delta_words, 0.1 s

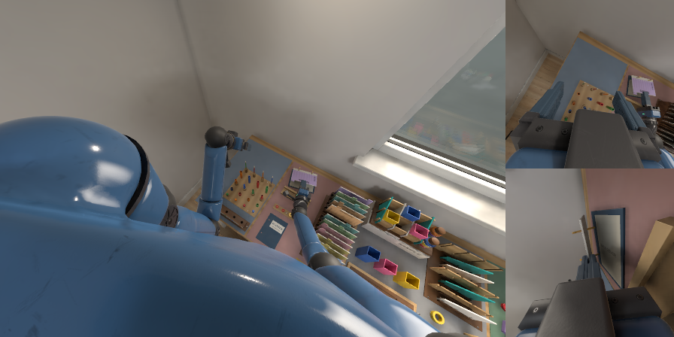R 293 879 434, 31 29 91, -9 96 -28, 2. L -65 612 494, 24 82 51, 95 -9 -31, 94. Base. Camera 1695, 0 86 52, 100 0 0

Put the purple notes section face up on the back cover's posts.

R down 10 away 1 tipnear 2 tipleft 1 open 38 L right 0 B500500500
